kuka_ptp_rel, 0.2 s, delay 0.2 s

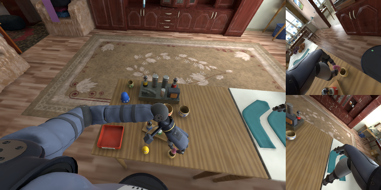R joints -9 132 -17 121 81 -16 52, 463 -405 294, 0 0 -100, 100 0 0, 96, tips 15 -12 123, 21 106 124, 4 106 125, -13 107 122, -28 104 102. L joints 43 22 -73 110 71 -65 -35, 319 -72 104, -2 -6 -100, 33 94 -7, 5, tips 15 -32 124, 16 -61 125, 6 -44 67, -10 -41 59, -22 -40 53. Torso joints 735. Base. Head 17 50. Camera 124 22 682, 61 19 -77, 29 -96 0

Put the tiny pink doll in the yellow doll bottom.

R: PTP_REL {A1 0.01, A2 0.01, A3 0.05, A4 0.04, A5 -0.08, A6 -0.06, A7 0.10}
L: PTP_REL {A1 -0.15, A2 -0.56, A3 -0.81, A4 -1.11, A5 -0.99, A6 -0.10, A7 0.01}
L: GRIP(0.0)
